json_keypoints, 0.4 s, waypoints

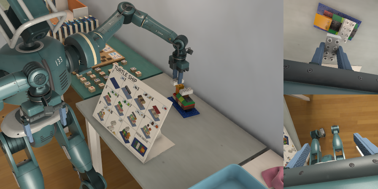R 330 -124 1112, 0 0 -100, 0 -100 0, 110. L 229 649 930, 0 0 -100, 97 -22 0, 31. Base. Camera 1105 -446 1795, -59 57 -57, 69 73 1
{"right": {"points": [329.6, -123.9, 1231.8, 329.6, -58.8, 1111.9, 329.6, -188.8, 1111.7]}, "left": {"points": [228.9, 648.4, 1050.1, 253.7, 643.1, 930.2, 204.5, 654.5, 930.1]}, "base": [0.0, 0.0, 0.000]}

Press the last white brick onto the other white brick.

{"right": {"points": [329.9, -123.6, 1231.9, 329.9, -58.6, 1111.9, 329.9, -188.6, 1111.8]}, "left": {"points": [271.3, 674.0, 1030.3, 289.1, 667.7, 910.4, 253.9, 680.8, 910.3]}, "base": [0.3, -0.2, 0.000]}
